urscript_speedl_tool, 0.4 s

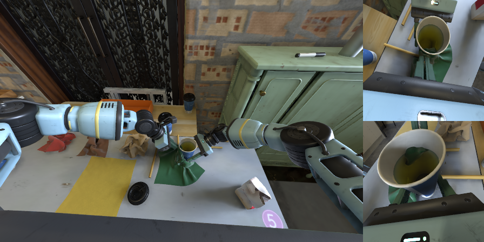R 32 575 332, -81 53 -24, -29 -1 96, 64. L -35 498 329, 49 87 8, 16 0 -99, 2. Base. Head 3 45. Camera 628, 0 71 71, 100 0 0

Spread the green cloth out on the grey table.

speedl(in_tool([0.001, 0.000, 0.000, 0.00, 0.00, 0.00]), a=5) # right
rq_move(111) # right
speedl(in_tool([-0.003, 0.042, -0.008, 0.00, 0.00, 0.00]), a=5) # left
rq_move(245) # left
set_base([0.000, 0.000, 0.000])
set_head([0.00, 0.00])
